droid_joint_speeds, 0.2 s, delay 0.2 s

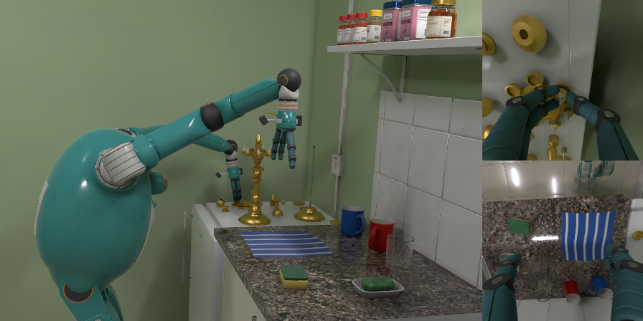R joints 132 5 96 70 74 114 39, 510 -321 367, 0 0 -100, 0 100 0, 126, tips 0 -75 146, 12 74 147, -12 74 147. L joints 92 70 -109 40 -49 64 65, 582 564 37, 17 -5 -98, 9 99 -3, 8, tips 0 13 146, 12 -13 146, -12 -12 147. Torso joints 464. Base. Camera -9 -1883 633, 24 96 -17, 97 -23 4

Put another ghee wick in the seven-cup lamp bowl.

[0.00, 0.00, 0.00, -0.01, 0.00, 0.00, 0.01, 0.00, 0.000, 0.000, 0.000, 0.000, 0.000, 0.000, 0.000, 0.000, 0.000, -0.02, -0.01, 0.01, -0.02, 0.01, -0.01, -0.01, 1.00, 0.000, 0.038, 0.013, 0.000, -0.027, 0.007, 0.000, -0.029, 0.009, 0.000, 0.000, 0.000, 0.00]
